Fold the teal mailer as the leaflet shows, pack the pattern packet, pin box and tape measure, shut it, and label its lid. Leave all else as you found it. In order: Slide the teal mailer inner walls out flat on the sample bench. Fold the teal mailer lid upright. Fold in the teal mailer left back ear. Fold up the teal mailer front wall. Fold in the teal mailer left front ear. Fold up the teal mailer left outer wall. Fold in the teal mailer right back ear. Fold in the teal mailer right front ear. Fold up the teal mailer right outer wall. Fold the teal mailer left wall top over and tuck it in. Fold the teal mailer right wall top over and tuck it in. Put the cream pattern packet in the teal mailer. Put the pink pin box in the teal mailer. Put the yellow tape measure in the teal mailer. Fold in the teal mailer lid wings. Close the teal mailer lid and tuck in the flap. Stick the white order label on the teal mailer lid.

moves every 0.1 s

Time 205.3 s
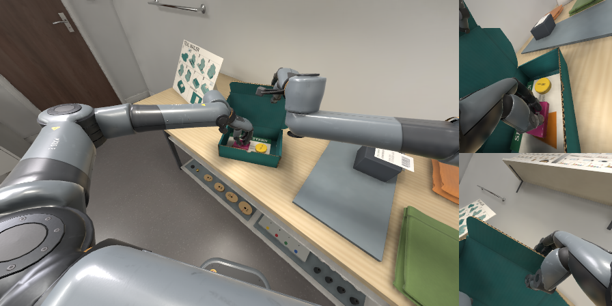C549 R541566378492585553522450584041t517519623i526576625m506578625r484581621e610538275 L515617367500600501404500471007t518465623i524443624m506442625r486441621e415556315

R513482514488495513500 Lt499504501
R513483514488495513500
R509487511491496510500
R504495506
Rt500501500
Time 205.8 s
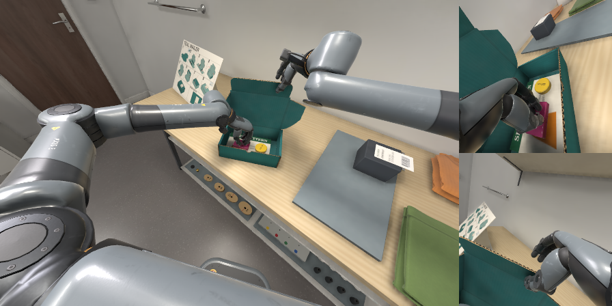C549 R545560381475588539523466591040t517518624i526575625m506575625r485575621e612533272 L515617367500600501404500471007t517465623i524442624m506442625r486441621e415556315

Li500499501
Lt499504502
hold
Lt499503501
Rt499502500
R501502503 Li500499500
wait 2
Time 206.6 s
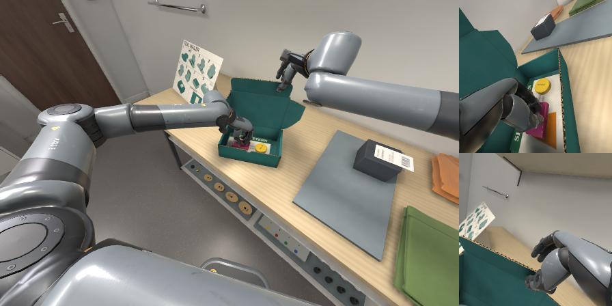C549 R545560382475588539523466591039t516519624i526575625m506575625r485575621e612533272 L515617367500600501404500471007t517465624i524442625m506442625r486441621e415556316

R500503501501500500500t500501500i500499500m500499500r500498500
R499504500i500495500m500495500r500495500 Li500499500
R499505500501500500500t501500500r500495500
R499505500502500499500i500495500m500495500r500495500 Lt499503501
R499505500502500499500i500495500m500495500r500495500 Li500499500
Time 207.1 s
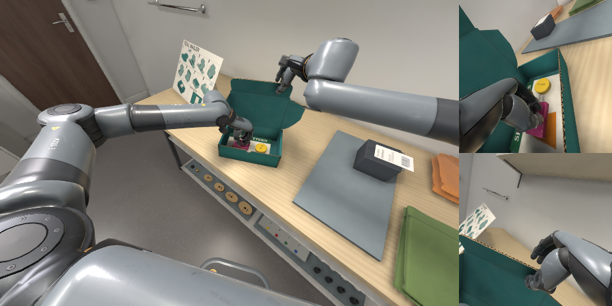C549 R544561381476587542523463590033t517520624i526569625m506569625r485569621e612535272 L515617367500600501404500471007t517465624i525441625m506442625r486441621e415556316

R499504500502500500500i500495500m500495500r500495500
R499504500502500500500i500495500m500495500r500495500
R499504500i500495500m500495500r500495500 Li500501500
R499505500501500500500i500495500m500495500r500495500
R499505500501500500500i500495500m500495500r500494500
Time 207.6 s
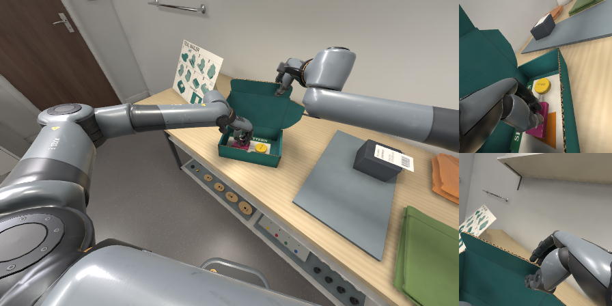C549 R544562380476586545523460589026t517520624i525562625m506562625r486562621e613536271 L515617367500600501404500471006t517464624i525442625m506442625r486441621e415556316

R500503501501500500500i500495500m500495500r500494500
R500502501502500499500i500495500m500495500r501494500e501498498 Lt499504500
R499504498508500498500i499495500m500495500r501494500
R498506495514500496500i499494500m500495500r500495500
R498508493518500496500t500504500i500497500m500499500
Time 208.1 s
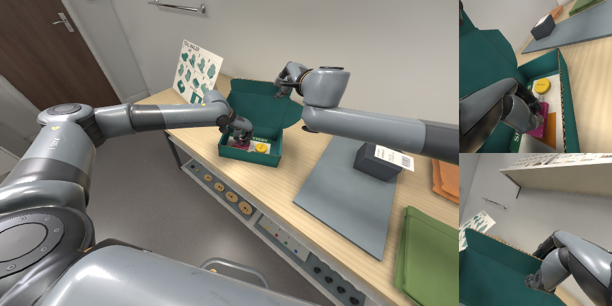C549 R543563378479581555521449583018t517520624i524555625m506555625r487553621e615539269 L515617367500600501404500471007t517465623i524442625m506442625r486441621e415556315

R498508493519500496500t500516497i500494497m500497498
R498509494519500495500t500506500i500498500m500497500 Li500499500
R498510495519500495500t500507500e502524497 Lt499502501
R498511495518500496500t500503501i500503501
R498512496518500496500t500505501
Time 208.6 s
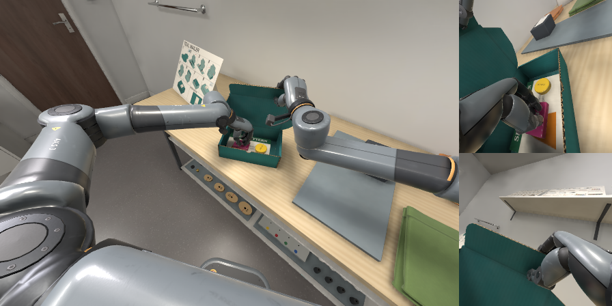C549 R542567374486556581515420558004t517531623i524552625m506551625r487552621e617553267 L515618367500600501404500471007t517465623i524442624m506442625r486441621e415556316

R499512498516500496500t500506501
R499511499515499496500t500506500 Lt500502501
R500511500514499497500t500508498i500495498m500498499r500497500 Lm500500499
R500512501513500497500t502523491i499485494m500492496r500496500e496512503
R500513502513500497500t505535482i498477489m500487493 Li500499501
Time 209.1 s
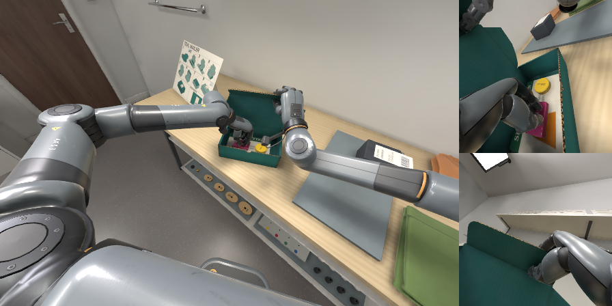C549 R542570372489533594509406534000t517538623i524553625m506551625r487551622e616562267 L515617367500600501404500470006t517464623i525442624m506442624r486441621e415556316

R500513502513500497500t506538478i498474486m500485491r501492496 Lm500500501
R501512503508500498500i498474486m500484491r501490495
Rt506536479 Li500499500
hold
R501508505
R502509508t504528486i498480490m500488493r501493497
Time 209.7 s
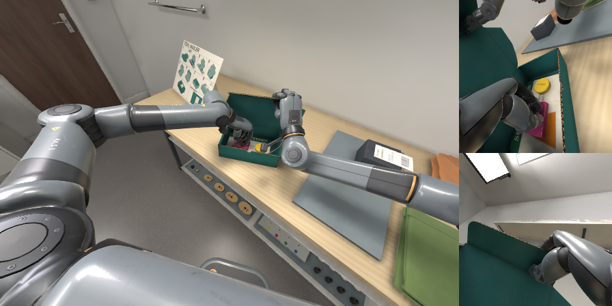C549 R542571372489523597506403524000t517539623i524553625m506551625r487550622e615565268 L515617367500600501404501470006t516464623i525442625m506442625r486441621e415556316

R506515521501498500500t501510496i499493497m500496498r500498499
R511522534503495500500t500499500i500501500m500501500r500501500 Lt501503501
R512526538502495500500t500498500e488504514
R511527533501496500500t500496501i500499499m500499499r500499499e488503514
R507521521500497500500t500495501m500497498r500499498
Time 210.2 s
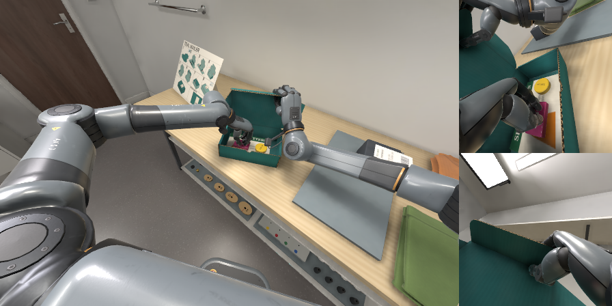C549 R545573383484517597505402518002t518541622i525561627m506559627r487557624e611566274 L515617367500600501404501471006t516464623i525441625m506442625r486441621e415556316

R503518511t499490501i500499497m500500497r500501498
Rt498482502i500503497m500505496r499508498
Rt498474502i501508497m500510496r499512497
Rt498467501i501512497m500514496r499514496 Lt502504501
Rt498469499i501511497m500513496r498516495
